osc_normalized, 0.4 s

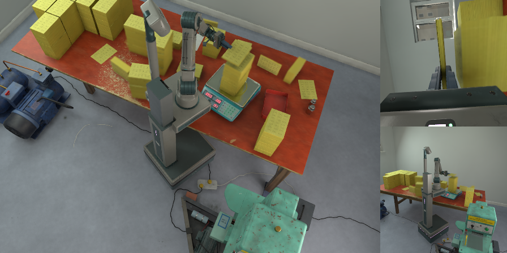R 440 42 434, 16 -99 0, 1 0 -100, 10. Base. Camera -645 -836 1940, 31 34 -89, 78 -62 3

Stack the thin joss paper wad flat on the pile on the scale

[0.014, -0.029, -0.192, 0.002, -0.002, -0.003, 0.53, 0.000, 0.000, 0.000]
